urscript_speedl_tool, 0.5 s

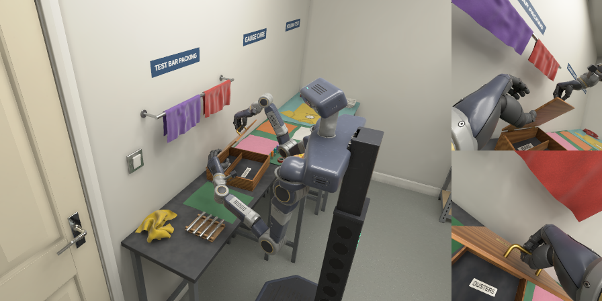R 82 747 1615, -12 99 5, -91 -13 39, 0, tips 15 40 124, 20 50 124, 4 49 123, -13 49 122, -28 53 110. L -3 783 1373, 38 6 92, 70 63 -33, 43, tips 15 -20 124, 21 -78 125, 4 -79 125, -12 -78 122, -28 -80 109. Base. Camera 1831, 1 48 88, 100 -1 0

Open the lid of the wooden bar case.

speedl(in_tool([-0.001, 0.002, -0.001, 0.00, 0.00, 0.01]), a=5) # right
rq_move(255) # right
set_thumb([0.000, 0.000, 0.000]) # right
set_index([0.000, 0.000, 0.000]) # right
set_middle([0.000, 0.000, 0.000]) # right
set_ring([0.000, 0.000, 0.000]) # right
set_little([0.000, 0.000, 0.000]) # right
speedl(in_tool([0.005, -0.008, 0.021, 0.04, 0.10, 0.03]), a=5) # left
rq_move(138) # left
set_thumb([-0.003, 0.021, 0.004]) # left
set_index([0.000, -0.005, 0.000]) # left
set_middle([0.000, 0.000, 0.001]) # left
set_ring([0.000, 0.000, 0.000]) # left
set_little([0.000, 0.000, 0.000]) # left
set_base([0.000, 0.000, 0.000])
